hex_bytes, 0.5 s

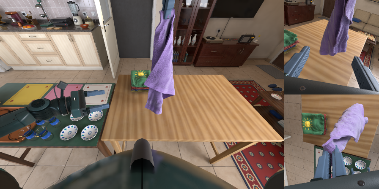R 74 50 404, -1 94 34, 32 33 -89, 5. L -169 341 314, 88 20 43, 44 1 -90, 80. Base. Head 0 45. Camera 1429, 0 71 71, 100 0 0

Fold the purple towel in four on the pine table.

800800800800800800FFF800800800800800800452800800800800800
